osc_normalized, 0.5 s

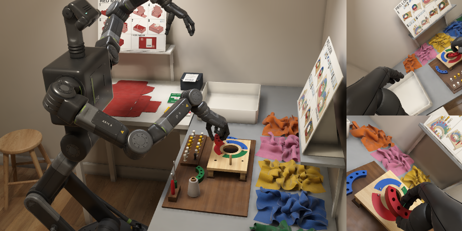R 547 69 128, 0 -1 -100, 98 19 0, 18, tips 15 30 124, 23 63 125, 6 63 125, -10 43 56, -22 41 51. L 323 392 481, 0 0 -100, -100 0 0, 96, tips 15 12 123, 21 -106 124, 4 -106 125, -13 -107 122, -28 -104 102. Base. Camera 767 -1459 1039, -23 86 -46, 97 23 -5

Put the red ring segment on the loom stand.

[-0.017, 0.063, -0.172, 0.001, 0.001, 0.105, 0.92, 0.000, 0.000, 0.000, 0.000, 0.000, 0.000, 0.000, 0.000, 0.000, 0.000, 0.000, 0.000, 0.000, 0.000, 0.000, 0.000, -0.003, 0.000, 0.000, 0.000, 0.000, -1.00, 0.000, 0.000, 0.000, 0.000, 0.000, 0.000, 0.000, 0.000, 0.000, 0.000, 0.000, 0.000, 0.000, 0.000, 0.000, 0.000, 0.000, 0.000]
